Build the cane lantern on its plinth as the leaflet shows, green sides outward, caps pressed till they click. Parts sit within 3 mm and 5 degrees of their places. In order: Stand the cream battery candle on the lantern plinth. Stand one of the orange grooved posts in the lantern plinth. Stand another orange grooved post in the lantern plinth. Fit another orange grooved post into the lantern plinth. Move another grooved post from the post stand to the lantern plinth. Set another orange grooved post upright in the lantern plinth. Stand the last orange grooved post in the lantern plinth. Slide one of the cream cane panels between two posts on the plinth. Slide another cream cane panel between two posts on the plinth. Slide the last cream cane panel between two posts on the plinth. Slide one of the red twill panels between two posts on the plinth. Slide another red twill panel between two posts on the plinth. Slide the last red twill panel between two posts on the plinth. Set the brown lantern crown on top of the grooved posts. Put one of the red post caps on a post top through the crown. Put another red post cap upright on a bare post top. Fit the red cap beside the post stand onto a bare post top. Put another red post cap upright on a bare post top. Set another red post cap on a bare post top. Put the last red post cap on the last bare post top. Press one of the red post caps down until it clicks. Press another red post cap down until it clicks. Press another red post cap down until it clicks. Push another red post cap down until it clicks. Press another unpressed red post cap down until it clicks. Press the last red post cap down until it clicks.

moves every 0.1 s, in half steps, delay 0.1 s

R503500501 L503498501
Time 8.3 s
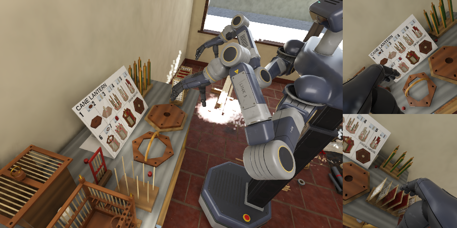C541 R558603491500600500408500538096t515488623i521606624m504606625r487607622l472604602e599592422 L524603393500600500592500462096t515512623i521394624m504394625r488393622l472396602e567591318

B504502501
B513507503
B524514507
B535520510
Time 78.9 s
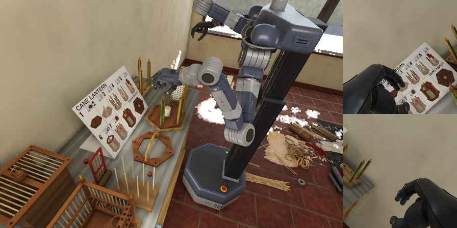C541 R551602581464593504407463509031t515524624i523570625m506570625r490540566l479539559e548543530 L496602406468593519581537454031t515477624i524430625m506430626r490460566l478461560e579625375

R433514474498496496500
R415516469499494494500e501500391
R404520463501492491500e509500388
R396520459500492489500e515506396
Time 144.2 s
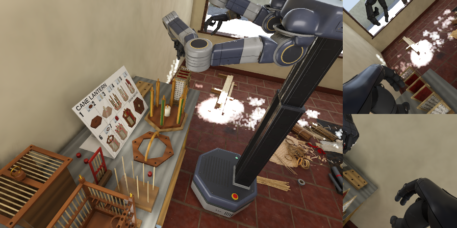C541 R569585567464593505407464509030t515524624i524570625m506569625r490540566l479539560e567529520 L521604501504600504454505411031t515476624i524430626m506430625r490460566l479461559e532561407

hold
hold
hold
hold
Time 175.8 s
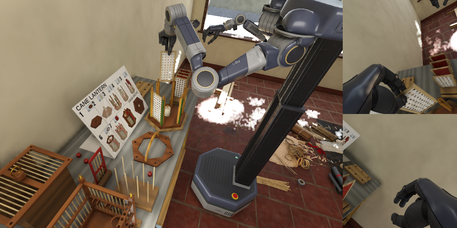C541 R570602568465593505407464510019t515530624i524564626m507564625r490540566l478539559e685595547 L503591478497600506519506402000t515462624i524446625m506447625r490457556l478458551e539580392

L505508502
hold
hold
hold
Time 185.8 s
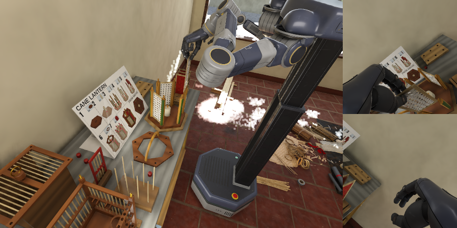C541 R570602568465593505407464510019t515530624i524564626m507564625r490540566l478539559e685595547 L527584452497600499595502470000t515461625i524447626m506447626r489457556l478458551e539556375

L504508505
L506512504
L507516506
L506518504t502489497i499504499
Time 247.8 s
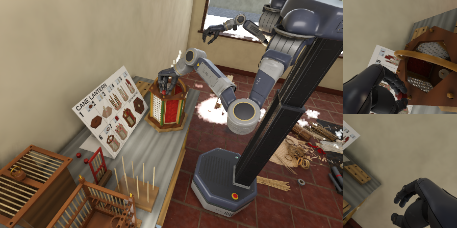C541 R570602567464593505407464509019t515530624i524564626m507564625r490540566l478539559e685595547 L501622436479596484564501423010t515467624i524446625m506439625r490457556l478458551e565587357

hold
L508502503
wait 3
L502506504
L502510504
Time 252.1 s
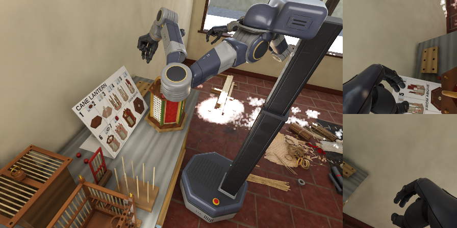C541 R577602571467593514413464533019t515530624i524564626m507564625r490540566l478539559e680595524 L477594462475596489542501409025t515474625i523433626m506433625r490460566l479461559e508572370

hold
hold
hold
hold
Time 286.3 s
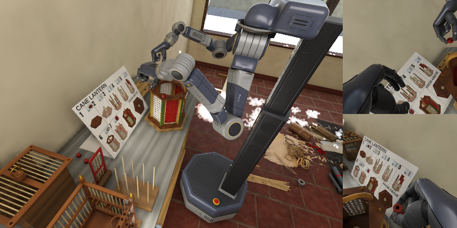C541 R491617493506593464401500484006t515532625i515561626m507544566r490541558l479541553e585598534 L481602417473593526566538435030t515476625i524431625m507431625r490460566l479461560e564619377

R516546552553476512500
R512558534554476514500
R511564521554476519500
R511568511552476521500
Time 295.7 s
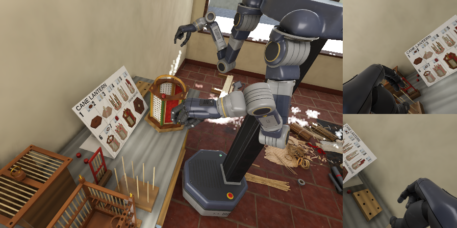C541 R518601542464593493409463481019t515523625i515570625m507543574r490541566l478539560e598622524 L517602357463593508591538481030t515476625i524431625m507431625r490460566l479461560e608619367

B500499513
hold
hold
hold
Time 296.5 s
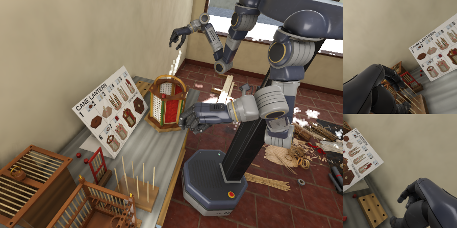C541 R510608534468594487410466474019t515523625i515570625m507543574r490541566l478539560e594623520 L521602353463593506591537485030t515476625i524431625m507431625r490460566l479461560e612619368

R458604462485472474500
R452608459480464467500
R451608462480462463500
R451608462484462461500e438466568
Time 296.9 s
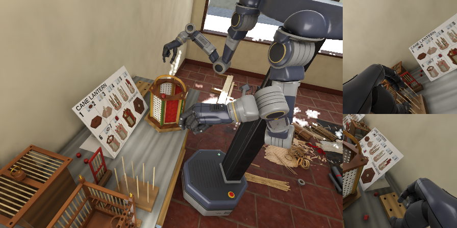C541 R501631525494595470412481457019t515523625i515570625m507543574r490541566l478539560e587620528 L521602353463593506591538485030t515476625i524431625m507431625r490460566l479461560e612619368

R452608459488466466500e428462555
R453608457490472472500e418462533
R464598461494480481500e425468512
R476582469497488488500e443478498
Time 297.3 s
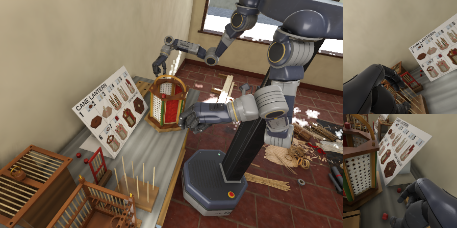C541 R492655516526590464422497437019t515523625i515570625m507543574r490541566l478539560e570612536 L521602353463593506591537485030t515476625i524431625m507431625r490460566l479461560e612619368

R490560481499494494500
R501540491
R503518497
R504506498
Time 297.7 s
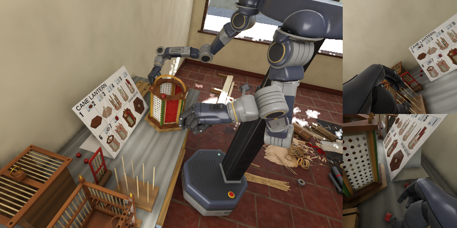C541 R490667512532588465425500434019t515523625i515570625m507543574r490541566l478539560e566611534 L521602353463593506591537485030t515476625i524431625m507431625r490460566l479461560e612619368

hold
hold
R504516500491504493500
R508536499483506486500
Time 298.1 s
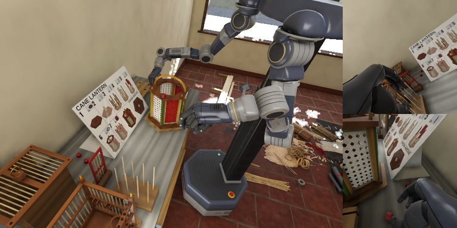C541 R490668512531588465425500434019t515523625i515570625m507543574r490541566l478539560e566611534 L522602353463593506591538485030t515476625i524431625m507431625r490460566l479461560e612619368

R509544496486504488500
R508540494491502495500
R508536494
R507530495
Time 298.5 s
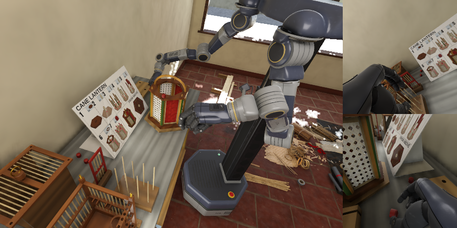C541 R492677511537581455423500437019t515523625i515570625m507543574r490541566l478539560e559608532 L521602353463593506592537485030t515476625i524431625m507431625r490460566l479461560e612619368

R507522495
R505516496
R503510497
R502502499
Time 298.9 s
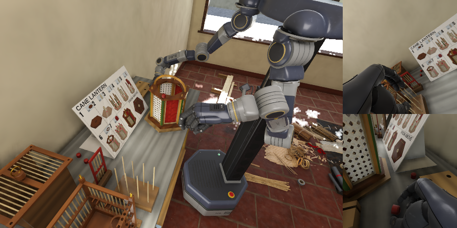C541 R493682510537581455423500437019t516523625i515570625m507543574r490541566l478539560e557608531 L522602353463593506591538485030t515476625i524431625m507431625r490460566l479461560e612619368

hold
Rt499506499i500497500
Ri500496500
Ri500496500
Rt499504500i500496500
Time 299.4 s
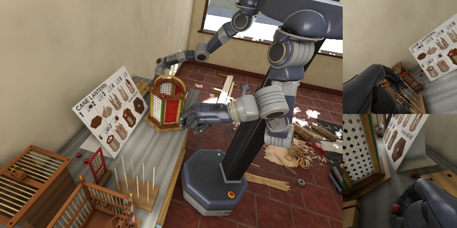C541 R493682510537581455423500437013t516527624i515567625m507543574r490541566l478539560e557608531 L522602353463593506591538485030t515476625i524431625m507431625r490460566l479461560e612619368

Ri500496500
Rt499503500i500495500
Rt499504500i500495500
Rt499504500i500495500
Rt499502500i500499500
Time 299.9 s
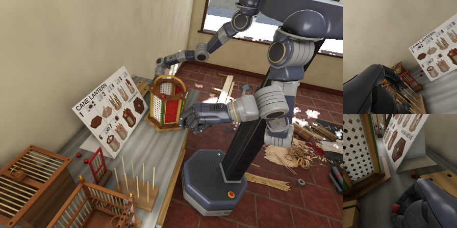C541 R493682510537581455423500437008t516530625i515562626m507543574r490541566l478539560e557608531 L522602353463593506591538485030t515476625i524431625m507431625r490460566l479461560e612619368

Rt499504499i501496499r500500499l501500499
Rt499507498i501494498m500500497r500500497l501500497
hold
Rt499508498i501493498m500500497r500500497l500500497
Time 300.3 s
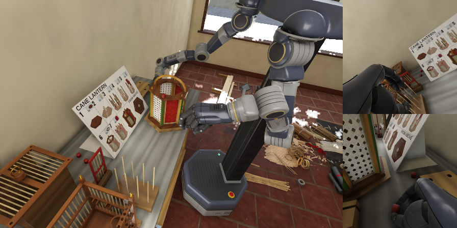C541 R493682510537581455423500437007t516531625i516561626m507543573r490541565l479539558e557608531 L522602353463593506591537485030t515476625i524431625m507431625r490460566l479461560e612619368

Rm500500497r500500497l500500498
Rm500500497l500500498
Rm500500497r500500497l500501498
hold
R502496499m500500497r500501498l500501498
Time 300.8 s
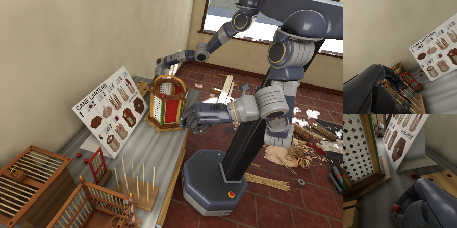C541 R493682510537581455423500437006t516531625i516560625m507544568r490541560l478540554e557608531 L522602353463593506591538485030t515476625i524431625m507431625r490460566l479461560e612619368

R502482499500500500500
R503466501t500505499i500495499m500500499
R503448501503500503500t501505499m500500501r500500501l501500501
R504436498506500504500
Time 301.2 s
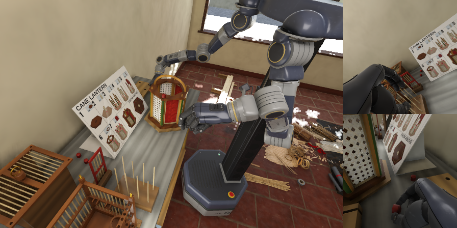C541 R493677510536582455423500437006t515531625i515561626m507544566r490541559l478541553e560609532 L521602353463593506592537485030t515476625i524431625m507431625r490460566l479461560e612619368

R504416498510502509500m499500502e548518510
R504398498514502512500e546514511
R505384496517502514500e538512508
R505374496521502519500t501506498i501494498e528508505
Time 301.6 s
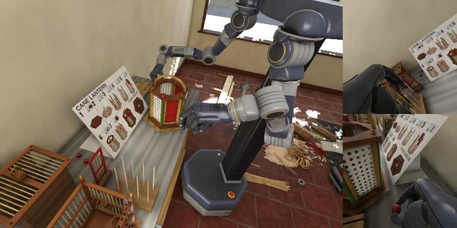C541 R493655510528589464422500438006t516531625i515561626m506544567r490541560l479541554e573614534 L522602353463593506591537485030t515476625i524431625m507431625r490460566l479461560e612619368

R506368493527504523500t501507498i501493498m500500499e518502507
R506368493532504525500r500501499
R506368489539504529500l500500499
R505370481542506532500m500501499
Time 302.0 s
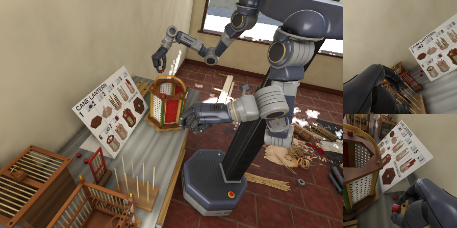C541 R493630509511598484420499440006t516531624i515561626m506544567r490542559l479541554e576614535 L522602353463593506591537485030t515476625i524431625m507431625r490460566l479461560e612619368

R502378460545506533500
R499388437549506534500e436458523
R495412411551506533500e413450509
R490438389549506534500e394448482
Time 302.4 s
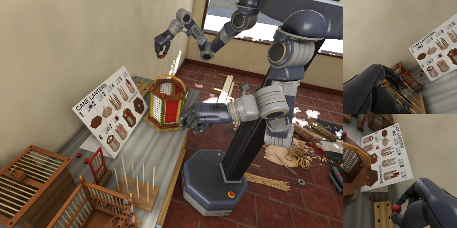C541 R492605500486597519417499444007t516531624i515561626m506545566r490542559l479541553e567608539 L522602353463593506591538485030t515476625i524431625m507431625r490460566l479461560e612619368

R485466374546506531500i501494498r499500499e388448452
R483488368542506528500t501505499e394450424
R486504369537506526500i501495499m500499501r500500501l500500501e409456404
R486516371534504523500e428464392
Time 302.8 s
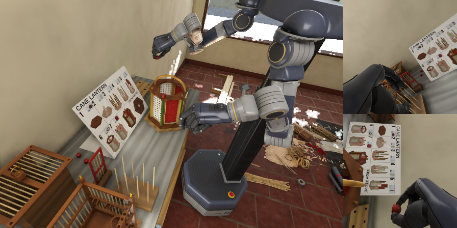C541 R487598471467578554414499448007t516531625i516561625m506544566r490542559l478541553e539595524 L521602353463593506592537485030t515476625i524431625m507431625r490460566l479461560e612619368

R487542388528502519500m500500502e458482401
R491572413524502516500m500500501r500499501l501500501e483500420
R496588450518502512500
R499588483512500508500
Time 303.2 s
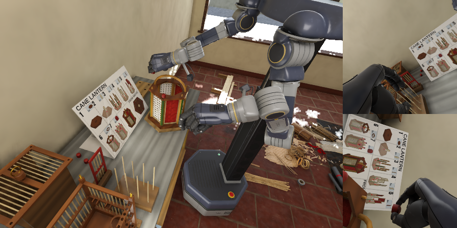C541 R485609452460562567413498450006t516531624i516561626m506544568r490541560l479541554e533592508 L522602352463593506592537485030t515476625i524431625m507431625r490460566l479461560e612619368

R502572504506500504500t500506499i500494498
R502548506503500503500t500505499
R503526503
Ri501495499
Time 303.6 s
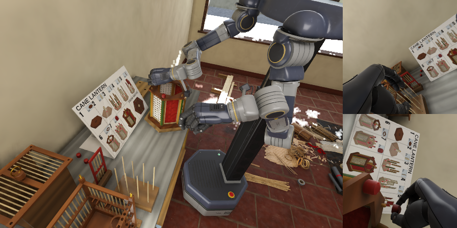C541 R484622451458557570413497451006t516531625i515560626m506544568r490541560l479541554e537597506 L522602353463593506591537485030t515476625i524431625m507431625r490460566l479461560e612619368

R503500501499498498500
hold
hold
R500498504495500493500
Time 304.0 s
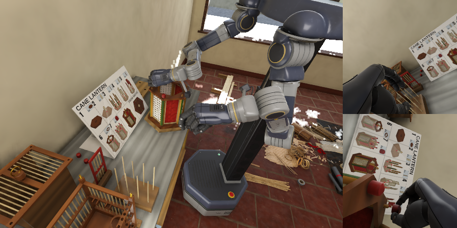C541 R485623451458558570414498450006t516531625i516561626m506544567r490541560l479541554e537598506 L522602353463593506591538485030t515476625i524431625m507431625r490460566l479461560e612619368

R500498504489502485500
R498498505488502481500
R498498505490500481500
R500498504490500481500
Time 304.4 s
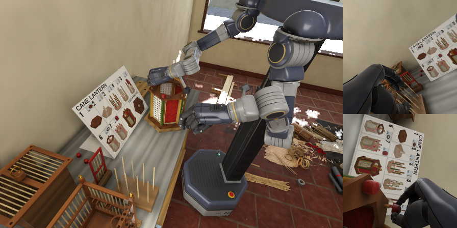C541 R484623452467568566413506450006t516531625i516561626m506544567r490541560l479541554e537598507 L522602353463593506591538485030t515476625i524431625m507431625r490460566l479461560e612619368

R500498504488500483500
R500500504491502489500e495494504
R501500502495502493500
hold
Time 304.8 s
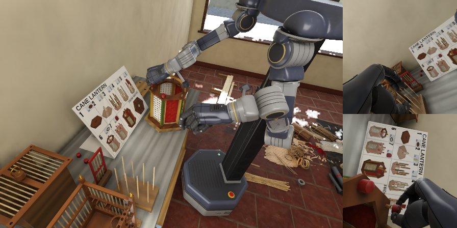C541 R484623452474574562414510451006t516531625i516561626m506544567r490541560l479541554e537597508 L522602353463593506591538485030t515476625i524431625m507431625r490460566l479461560e612619368

hold
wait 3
R502498506
hold
hold
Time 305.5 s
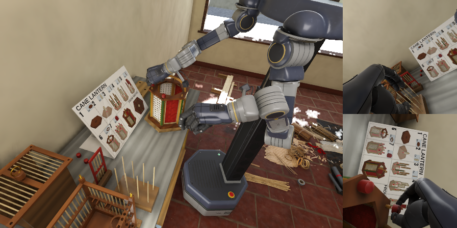C541 R484623452474575561414511451006t516531625i516561626m506544567r490541560l479541554e537597508 L522602353463593506591538485030t515476625i524431625m507431625r490460566l479461560e612619368

hold
R503504501
R503508501
R502512504
R502512504
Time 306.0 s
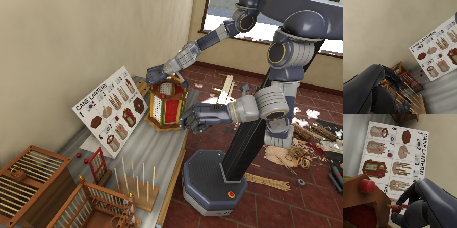C541 R484625452474575561414511451006t516531625i516561626m506544567r490541560l479541554e537598508 L522602353463593506591538485030t515476625i524431625m507431625r490460566l479461560e612619368

R502514504
R503514501t501504499i500496499
R503508501t500501500i500499500
R503504501t500499500i500501500
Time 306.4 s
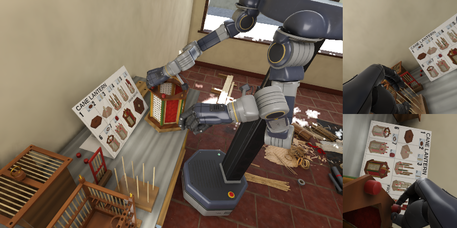C541 R484628452474575561414511451007t517531625i516561626m506544567r490541560l479541554e538599508 L522602353463593506591538485030t515476625i524431625m507431625r490460566l479461560e612619368

Rt500498500i500502500
Rt500497500i500503500
Rt500496500i500505500
Rt499496500i499507500m500500502r500500502l500500502
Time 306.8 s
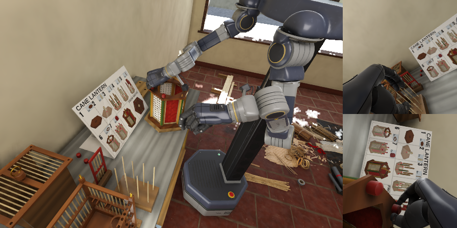C541 R484628452474575561414511451010t516528625i516563626m506544568r490541560l479541554e538599508 L522602353463593506591538485030t515476625i524431625m507431625r490460566l479461560e612619368

Rt499498500m500501503
Ri499506500m500501503r500500502
Rt499501500m500500502r500500502l500500502
Rm500500502r500500502
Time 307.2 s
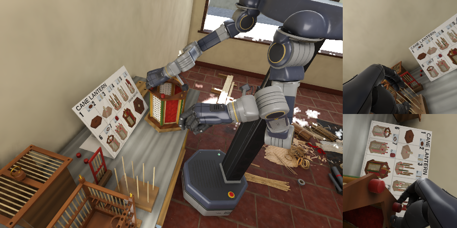C541 R484628452474575561414511451016t515525625i515568625m506545571r490541563l479541556e538599508 L522602353463593506591538485030t515476625i524431625m507431625r490460566l479461560e612619368

Rm500500502r500500502
Ri500502500m500500502r500500502l500499501
hold
R502496504i501501500r500499501l500499501
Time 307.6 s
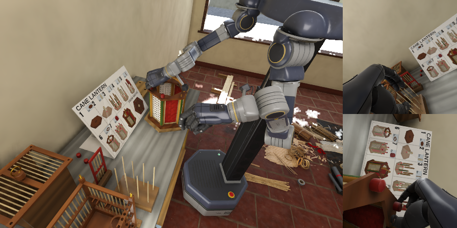C541 R484628452474575561414511451016t515526625i515569625m506544573r490541565l478540558e538599508 L522602353463593506591538485030t515476625i524431625m507431625r490460566l479461560e612619368

R502488504i501500500m500499501
R501478502i500499500
R501472502i500498500
R501454502
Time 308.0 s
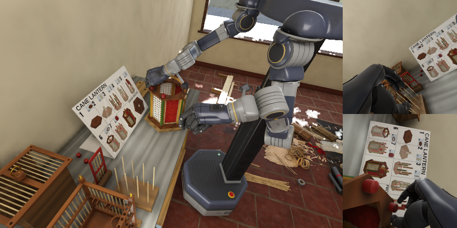C541 R484624452474575561414511451015t515526625i515569625m507543574r490540566l478539559e537598508 L521602353463593506592537485030t515476625i524431625m507431625r490460566l479461560e612619368

R503434503497500499500
R503426503494500496500
R501428506492500497500e478468499
R499442509493500499500
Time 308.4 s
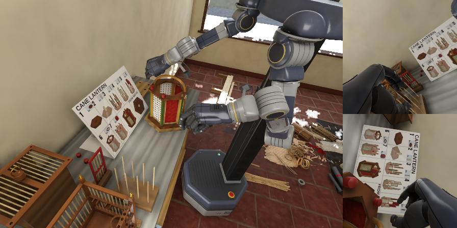C541 R484611452476577559414511450014t515526625i516568625m507543574r490540566l478539559e534594507 L522602353463593506591538485030t515476625i524431625m507431625r490460566l479461560e612619368

R497462514495500498500
R498480512
hold
hold
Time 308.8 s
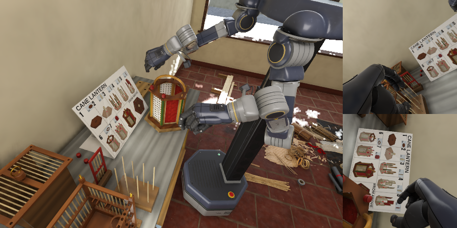C541 R483604454476579556414510450014t515526625i516568625m507543574r490540566l478539559e532590508 L521602353463593506591538485030t515476625i524431625m507431625r490460566l479461560e612619368

hold
Rt500499500i500500501
Rt500493501i500508502m499501508
Rt500480502i500520502m498508528
Rt500469500i503530500m498535546
Rt500470497i507527497m498555540
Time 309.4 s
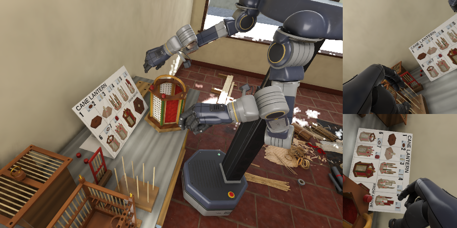C541 R484605454476579557414510450049t515507627i516589628m504553605r490540566l478539559e532590508 L522602353463593506591538485030t515476625i524431625m507431625r490460566l479461560e612619368

Ri506517497m501550521
Ri505508498m503530503
Rt500497499m502513499
hold
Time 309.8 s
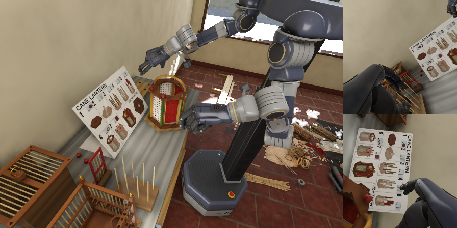C541 R484605454476579557414510450096t515489623i523606624m506604625r490540566l478539559e532590508 L522602353463593506591538485030t515476625i524431625m507431625r490460566l479461560e612619368

R498498512t500506501i500493501m500492500
R491498534495500498500t500514501i500488501m500488500
R482498560491500495500t500515501i500488500m500488500
R474498587487502495500t500512500m500488500
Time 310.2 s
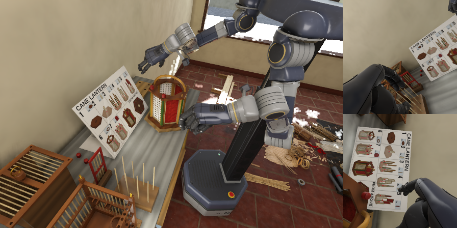C541 R481604460478581554414510450078t515501624i523593626m506595625r490540566l478539559e534592514 L522602353463593506591538485030t515476625i524431625m507431625r490460566l479461560e612619368

R467500605482502493500t500512500i500491499m500488500e537518578
R462508616476502489500t500513500i500487500m500488500e546520578
R462522616469502487500t500512500i500487500m500488500e555528568
R464546609463502485500t500510500i500488500m500488500e563536551
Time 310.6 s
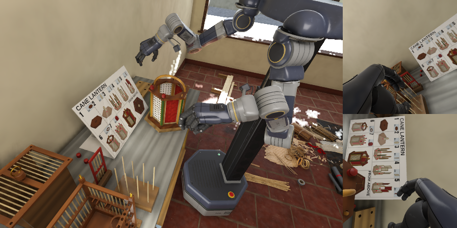C541 R473607483486591539414508449049t515516624i523580625m506579625r490540566l478539559e544597530 L522602353463593506591538485030t515476625i524431625m507431625r490460566l479461560e612619368

R470570593459502485500t500505500m500493500e562540532
R480596565458502483500i500498500m500499500r500500499e557542513
R489614540461502484500t500499500i500499500m500499500r500500501
R495620519464502487500t500504500i500496500m500497500
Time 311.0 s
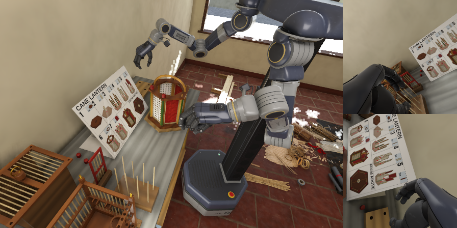C541 R468624497497599513414504449038t515521625i523574625m506573625r490540565l478539559e554603534 L522602353463593506591538485030t515476625i524431625m507431625r490460566l479461560e612619368

R499622509469502489500t500503499i500498500m500498499r499500500
R499622503476502490500t500502500m500499500
R499614498484502494500t500502500i500499500m500499500r500500499
R499598492490502498500t501506499i500497500m500497500r500501498l501500499
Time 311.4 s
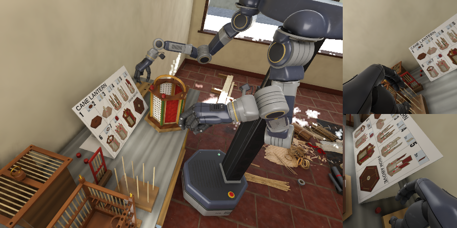C541 R468654498507599490414501450033t515523624i523571625m506571625r490540566l478539559e562611529 L522602353463593506591537485030t515476625i524431625m507431625r490460566l479461560e612619368

R497576488496500500500t501500500i501500500m501500500r501500500l501500501
R498550490t500504500i500498500m500498500r500500499l501500500
R499528492t500498500i500499500m500500501r500500501l500500501
R500512496t499499500i500499500
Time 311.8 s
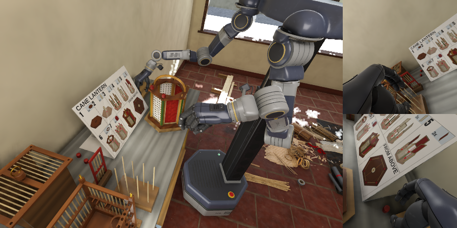C541 R467667495507599488414500450027t515527624i524569625m506569625r490540565l479539559e561612526 L521602353463593506591537485030t515476625i524431625m507431625r490460566l479461560e612619368

Rm500501500
hold
R503498501
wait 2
R502498499
Re496496506
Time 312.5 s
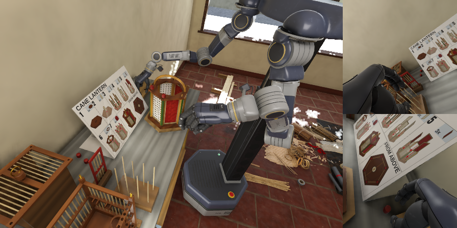C541 R467667495507599488414500450029t515525624i524569625m506570625r490540566l479539560e561612526 L521602353463593506591537485030t515476625i524431625m507431625r490460566l479461560e612619368

R502498499
hold
hold
R499520494
